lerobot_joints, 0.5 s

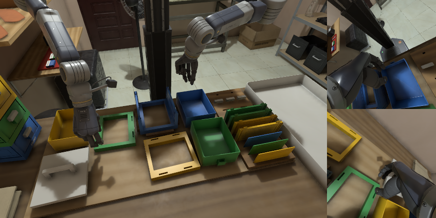R joints 52 88 -125 76 79 -33 37, 546 -331 107, -20 0 -98, 98 -1 -20, 34, tips 15 22 125, 24 71 125, 6 71 126, -10 40 66, -21 39 59. L joints 24 74 -97 92 95 -87 -103, 371 60 165, 26 2 -96, 95 17 26, 23, tips 15 -28 124, 24 -65 126, 6 -66 125, -10 -41 66, -21 -39 60. Torso joints 703. Base. Camera 980 -164 627, -70 12 -70, 19 98 -2
{"right_j1.pos": 51.7, "right_j2.pos": 88.2, "right_j3.pos": -125.0, "right_j4.pos": 76.0, "right_j5.pos": 79.2, "right_j6.pos": -33.3, "right_j7.pos": 36.6, "right_grip.pos": 36, "right_thumb_x.pos": 14.6, "right_thumb_y.pos": 21.9, "right_thumb_z.pos": 124.8, "right_index_x.pos": 23.5, "right_index_y.pos": 71.3, "right_index_z.pos": 125.1, "right_middle_x.pos": 5.9, "right_middle_y.pos": 71.4, "right_middle_z.pos": 125.8, "right_ring_x.pos": -9.7, "right_ring_y.pos": 39.8, "right_ring_z.pos": 66.1, "right_little_x.pos": -21.2, "right_little_y.pos": 38.7, "right_little_z.pos": 59.1, "left_j1.pos": 24.1, "left_j2.pos": 74.2, "left_j3.pos": -97.2, "left_j4.pos": 91.6, "left_j5.pos": 95.4, "left_j6.pos": -86.8, "left_j7.pos": -103.1, "left_grip.pos": 23, "left_thumb_x.pos": 14.9, "left_thumb_y.pos": -27.9, "left_thumb_z.pos": 124.1, "left_index_x.pos": 23.9, "left_index_y.pos": -65.1, "left_index_z.pos": 125.8, "left_middle_x.pos": 6.5, "left_middle_y.pos": -65.7, "left_middle_z.pos": 124.9, "left_ring_x.pos": -9.5, "left_ring_y.pos": -40.6, "left_ring_z.pos": 66.0, "left_little_x.pos": -20.9, "left_little_y.pos": -39.2, "left_little_z.pos": 59.5, "t1.pos": 703.5, "forward.pos": 0.0, "left.pos": 0.0, "turn_left.pos": 0.0}

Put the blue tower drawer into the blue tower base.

{"right_j1.pos": 51.7, "right_j2.pos": 88.2, "right_j3.pos": -125.0, "right_j4.pos": 76.0, "right_j5.pos": 79.2, "right_j6.pos": -33.3, "right_j7.pos": 36.6, "right_grip.pos": 36, "right_thumb_x.pos": 14.7, "right_thumb_y.pos": 21.9, "right_thumb_z.pos": 124.8, "right_index_x.pos": 23.5, "right_index_y.pos": 71.5, "right_index_z.pos": 125.5, "right_middle_x.pos": 5.9, "right_middle_y.pos": 71.5, "right_middle_z.pos": 125.8, "right_ring_x.pos": -9.7, "right_ring_y.pos": 39.8, "right_ring_z.pos": 66.2, "right_little_x.pos": -21.0, "right_little_y.pos": 38.7, "right_little_z.pos": 59.1, "left_j1.pos": 26.3, "left_j2.pos": 70.0, "left_j3.pos": -106.3, "left_j4.pos": 96.5, "left_j5.pos": 86.8, "left_j6.pos": -82.0, "left_j7.pos": -107.0, "left_grip.pos": 24, "left_thumb_x.pos": 15.0, "left_thumb_y.pos": -27.6, "left_thumb_z.pos": 123.2, "left_index_x.pos": 23.9, "left_index_y.pos": -65.1, "left_index_z.pos": 125.8, "left_middle_x.pos": 6.5, "left_middle_y.pos": -65.6, "left_middle_z.pos": 124.9, "left_ring_x.pos": -9.6, "left_ring_y.pos": -40.6, "left_ring_z.pos": 66.1, "left_little_x.pos": -21.4, "left_little_y.pos": -39.2, "left_little_z.pos": 58.8, "t1.pos": 703.0, "forward.pos": 0.0, "left.pos": 0.1, "turn_left.pos": 0.0}
